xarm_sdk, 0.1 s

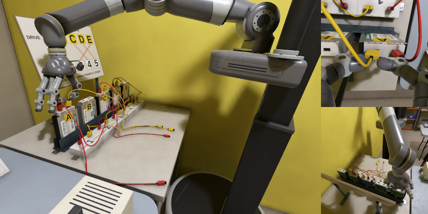R 610 478 192, -12 3 -99, -34 94 7, 14, tips 0 -24 160, 30 95 176, 0 14 160, -30 95 177. Base. Camera -54 755 454, 52 -76 -39, -80 -59 8
arm.set_servo_cartesian([609.8, 477.9, 192.3, 175.7, -5.9, -159.3])
arm.set_gripper_position(81)
arm.move_thumb(0.0, -24.2, 159.7)
arm.move_index(30.3, 94.8, 175.7)
arm.move_middle(0.0, 13.6, 159.6)
arm.move_ring(-30.3, 94.9, 176.5)
base.move(0.0, 0.0, 0.0)

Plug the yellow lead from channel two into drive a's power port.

arm.set_servo_cartesian([602.9, 484.5, 181.2, 175.3, -6.4, -159.1])
arm.set_gripper_position(0)
arm.move_thumb(0.0, -1.8, 146.3)
arm.move_middle(0.0, -13.6, 141.0)
arm.move_ring(-30.3, 94.8, 176.6)
